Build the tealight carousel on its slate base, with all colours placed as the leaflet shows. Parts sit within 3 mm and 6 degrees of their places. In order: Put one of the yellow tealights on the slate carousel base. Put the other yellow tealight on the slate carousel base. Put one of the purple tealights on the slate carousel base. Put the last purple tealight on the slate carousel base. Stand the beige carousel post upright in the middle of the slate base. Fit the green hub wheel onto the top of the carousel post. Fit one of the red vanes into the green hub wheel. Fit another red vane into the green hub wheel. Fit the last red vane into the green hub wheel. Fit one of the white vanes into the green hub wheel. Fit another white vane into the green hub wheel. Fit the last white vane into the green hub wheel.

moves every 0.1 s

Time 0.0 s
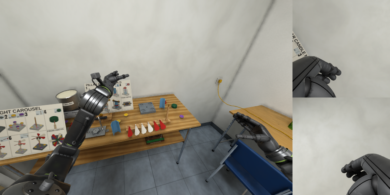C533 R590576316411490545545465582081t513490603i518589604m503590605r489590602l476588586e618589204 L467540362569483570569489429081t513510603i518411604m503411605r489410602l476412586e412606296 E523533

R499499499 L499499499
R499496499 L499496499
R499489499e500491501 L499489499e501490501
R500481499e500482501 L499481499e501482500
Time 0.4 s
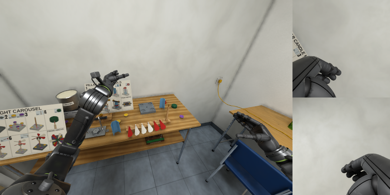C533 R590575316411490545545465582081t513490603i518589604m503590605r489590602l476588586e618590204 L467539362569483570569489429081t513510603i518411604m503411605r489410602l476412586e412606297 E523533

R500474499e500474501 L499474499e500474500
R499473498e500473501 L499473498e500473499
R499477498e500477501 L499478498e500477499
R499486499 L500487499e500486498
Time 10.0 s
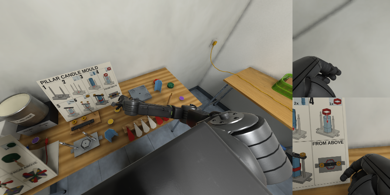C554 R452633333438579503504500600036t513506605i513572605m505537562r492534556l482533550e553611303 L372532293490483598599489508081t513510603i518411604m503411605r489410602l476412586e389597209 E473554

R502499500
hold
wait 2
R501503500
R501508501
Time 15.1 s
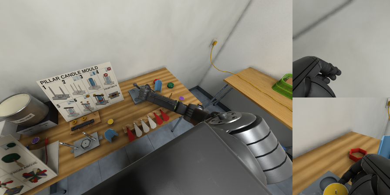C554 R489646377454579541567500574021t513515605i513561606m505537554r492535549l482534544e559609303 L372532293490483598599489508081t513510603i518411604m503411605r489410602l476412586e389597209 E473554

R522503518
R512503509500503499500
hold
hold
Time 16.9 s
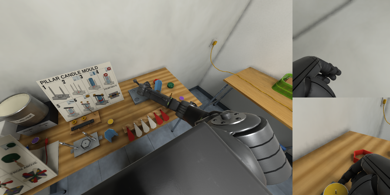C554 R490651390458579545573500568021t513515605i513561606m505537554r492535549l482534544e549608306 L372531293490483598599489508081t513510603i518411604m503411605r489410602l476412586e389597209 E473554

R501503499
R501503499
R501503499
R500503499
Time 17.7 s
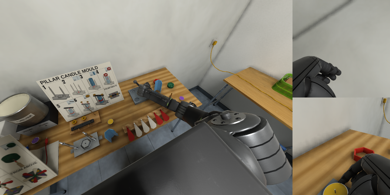C554 R490653390459579545573500568021t513515605i513561606m505537554r492535549l482534544e549609306 L372531293490483598599489508081t513510603i518411604m503411605r489410602l476412586e389597209 E473554

hold
hold
R501497499
R501495499
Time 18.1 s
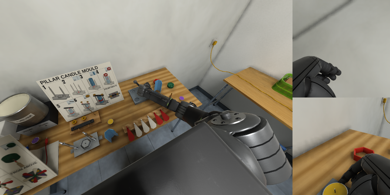C554 R490653389459579545573500568021t514515605i513561606m505537555r492535549l482534544e549609306 L372531293490483598599489508081t513510603i518411604m503411605r489410602l476412586e389597209 E473554

R502490497501500501500e507497502
R505486494503500503500
R513484486507500506500
R519486479510500508500
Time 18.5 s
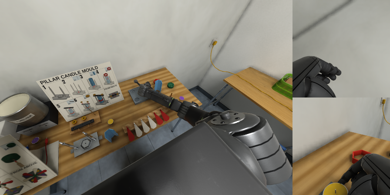C554 R491650388457577547574500568021t514515605i513561606m505537555r492535549l482534544e553609305 L372531293490483598599489508081t513510603i518411604m503411605r489410602l476412586e389597209 E473554

R519490479509500507500
R514494483506500505500
R508497491
R504499496
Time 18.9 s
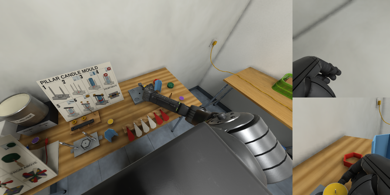C554 R496647383452570553574499568021t514515605i513561606m505537555r492535549l482534544e561610301 L372531293490483598599489508081t513510603i518411604m503411605r489410602l476412586e389597209 E473554

hold
Rt499507499
hold
hold
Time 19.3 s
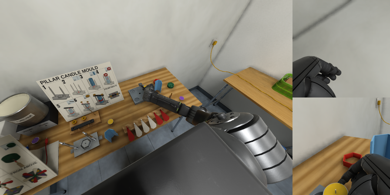C554 R496647382452570553574499568021t513515605i513561606m505537555r492535549l482534544e562610300 L372531293490483598599489508081t513510603i518411604m503411605r489410602l476412586e389597209 E473554

R498500502
R495500506499500499500
R488502513497500497500
R483504519496500495500
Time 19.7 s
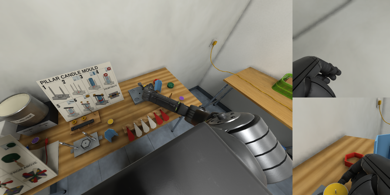C554 R495647384452571553574499568021t513515605i513561606m505537555r492535549l482534544e559610302 L372531293490483598599489508081t513510603i518411604m503411605r489410602l476412586e389597209 E473554

R484507518495500494500
R488509513496500495500
R494508506
R498506502
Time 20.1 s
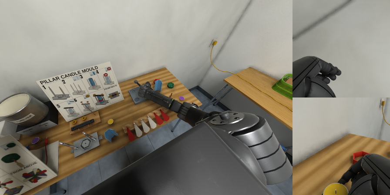C554 R490650389457576549574498568021t513515605i513561606m505537555r492535549l482534544e551609305 L372531293490483598599489508081t513510603i518411604m503411605r489410602l476412586e389597209 E473554

R500504500
R501503500e499498503
R501503500
R501503500
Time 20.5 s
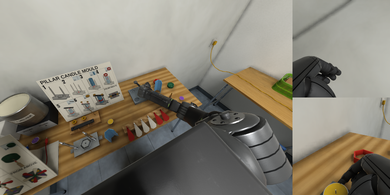C554 R490652389457576549574498568021t513515605i513561606m505537555r492535549l482534544e551609306 L372531293490483598599489508081t513510603i518411604m503411605r489410602l476412586e389597209 E473554

R501503499
R501503499
R501503499
R500503499
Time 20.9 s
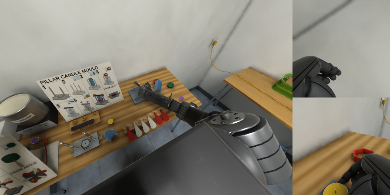C554 R490653389457576549574498568021t513515605i513561606m505537555r492535549l482534544e550609306 L372531293490483598599489508081t513510603i518411604m503411605r489410602l476412586e389597209 E473554

hold
hold
hold
R500500499t500510498i501488497m500500499
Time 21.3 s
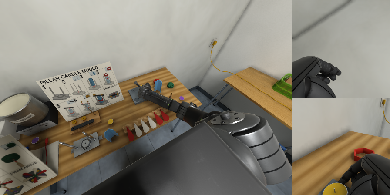C554 R490653389457576549574498568021t513515604i513561606m505537555r492535549l482534544e550609305 L372531293490483598599489508081t513510603i518411604m503411605r489410602l476412586e389597209 E473554

R499500500t500508499i501490498r500501499
Rt500502500i500497500r500500499
Rt500499500i500501500m500500501r500499500
Rt500498500i500501500m500500501r500499501
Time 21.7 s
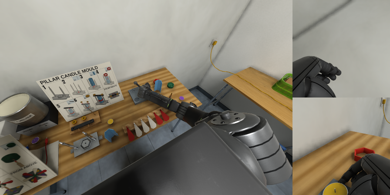C554 R490653390457576549574498568022t514515604i513562606m505537554r492535548l482534544e550609306 L372531293490483598599489508081t513510603i518411604m503411605r489410602l476412586e389597209 E473554

Rt500497500i501502500
Rt499497500i500502500
R501499499t499493500i500507500m500500501r500500501l500500501
Rt499492500i500505500m500500504r500500503
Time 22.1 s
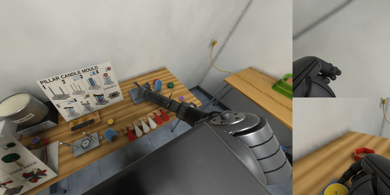C554 R490653390457576549574498568026t514513604i513566606m505537555r492534549l482534544e550609306 L372531293490483598599489508081t513510603i518411604m503411605r489410602l476412586e389597209 E473554

Rt499492500m500500505l501498503
Rt499495500m500500505r500500503l501498503
Rt498497500r500500503
Rm500500502r500500502
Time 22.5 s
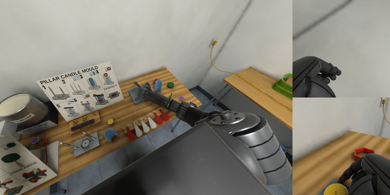C554 R490653390457576549574498568034t513506605i513569606m505537561r492534554l482532548e550609306 L372531293490483598599489508081t513510603i518411604m503411605r489410602l476412586e389597209 E473554

Rr500500502l500500501
Rt498500500m500500501l500500501
Rl500500501
Rl500500501
Rt498501500
R501498499
R501494498t498502500l500501501
R499487493500498500500t498497500i499504500
R493480483500495500500t500498500
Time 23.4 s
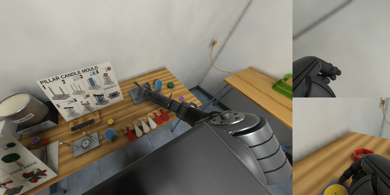C554 R490652389457576549573498568034t511507605i513570606m505537562r492534555l482533550e551609305 L372531293490483598599489508081t513510603i518411604m503411605r489410602l476412586e389597209 E473554

R487479471500490500500t501499500
R480482462500484500500
R477488457500478499500e521499495
R474492456500475499500e521497496
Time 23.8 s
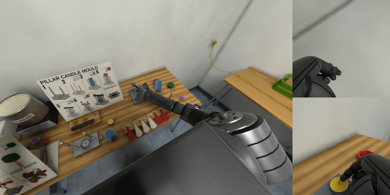C554 R484646378450576542563498578036t512506605i512573606m505537562r492534555l482533550e556610303 L372531293490483598599489508081t513510603i518411604m503411605r489410602l476412586e389597209 E473554

R473495456499474499500e519496498
R473497456499474499500e515497498
R473498456499473500500e513497499
R472499455499473500500e511496500
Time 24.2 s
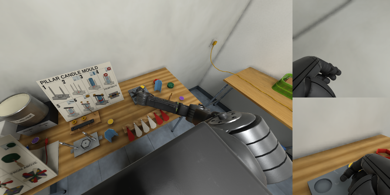C554 R475645364442577526538498593036t512506605i512573606m505537562r492534555l482533550e562609302 L372531293490483598599489508081t513510603i518411604m503411605r489410602l476412586e389597209 E473554

R472499456499473500500
R472499455499473499500
R472500456499473499500
R472500457499474499500
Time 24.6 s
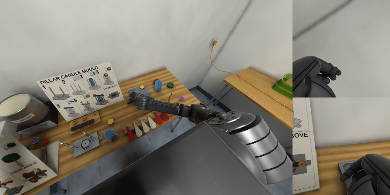C554 R465645349438578507509498600036t512506605i512573606m505537562r492534555l482533550e564608303 L372531293490483598599489508081t513510603i518411604m503411605r489410602l476412586e389597209 E473554

R471501457499474500500e496495508
R471501456499474500500e493494510
R470502456499473500500
R470503457499473499500
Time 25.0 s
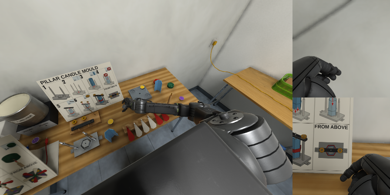C554 R456646334439579489480499598036t512506605i512573606m505537562r492534555l482533550e562607305 L372532293490483598599489508081t513510603i518411604m503411605r489410602l476412586e389597209 E473554

R469505458499475499500
R470507459499479500500
R474509465499485500500
R481508476
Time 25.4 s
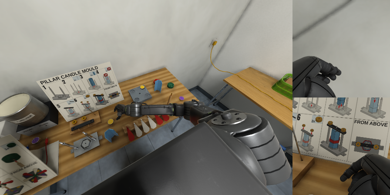C554 R446648321445579473457500590036t512506605i512573606m505537562r492534555l482533550e556607307 L372532293490483598599489508081t513510603i518411604m503411605r489410602l476412586e389597209 E473554

R489506486500496500500
hold
hold
hold
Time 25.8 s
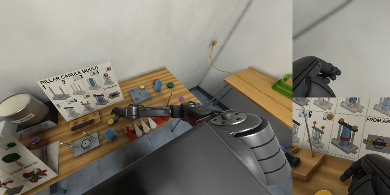C554 R443650317446579471454500589036t512506605i512573606m505537562r492534555l482533550e553608306 L372532293490483598599489508081t513510603i518411604m503411605r489410602l476412586e389597209 E473554

hold
R498502499
R496506497
R492513495e489505497
R489518493e486507495
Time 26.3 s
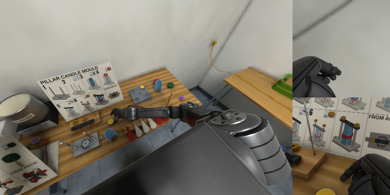C554 R441652316446579471454500589036t512506605i512573606m505537562r492534555l482533550e552609306 L372532293490483598599489508081t513510603i518411604m503411605r489410602l476412586e389597209 E473554

R487519493
R489517494t500502500
R492512495t500505500i500498500
R495508496
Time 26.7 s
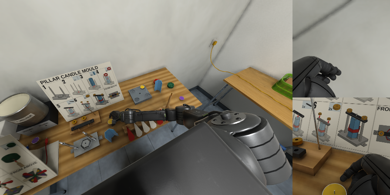C554 R438658315446579471454500589033t512509605i512572606m505537562r492534555l482533550e547611303 L372531293490483598599489508081t513510603i518411604m503411605r489410602l476412586e389597209 E473554

hold
Rt500504500i500498500
hold
Rt500503500
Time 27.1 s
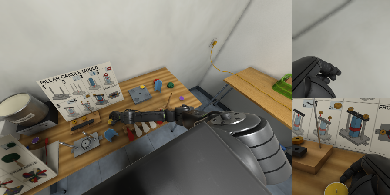C554 R437658314446579472454500589028t512513605i512570606m505537562r492534555l482533550e546612303 L372531293490483598599489508081t513510603i518411604m503411605r489410602l476412586e389597209 E473554

Rt500503500i500498500
Rt500504500
Ri500498500
Rt500504500i500497500
Rt500504500i500495500
